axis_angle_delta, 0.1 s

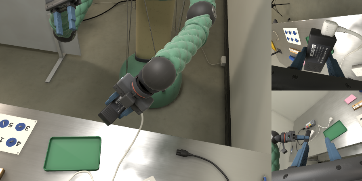R 887 -283 363, 83 21 -52, -6 -88 -46, 42. L 1068 -108 208, -2 -59 -81, 44 72 -54, 48. Camera 1550 -10 855, -65 -5 -76, -8 100 1

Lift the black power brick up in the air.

right position: 0.0 0.0 0.0
left position: -0.1 -1.5 2.2; rotation: -0.42 0.51 0.75 9.0; gripper: 3.8
